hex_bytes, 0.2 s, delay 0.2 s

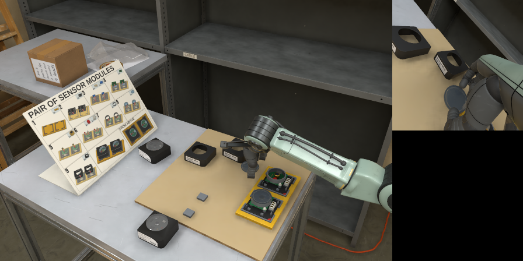R 147 781 893, 0 100 2, 14 -2 99, 30, tips 21 22 132, 21 90 133, 8 52 83, -14 50 74. Base. Camera 829, -2 58 82, 100 3 0

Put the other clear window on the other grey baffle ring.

64276D7DC8007EC835DE2800800800800800800800800800800800800800800800
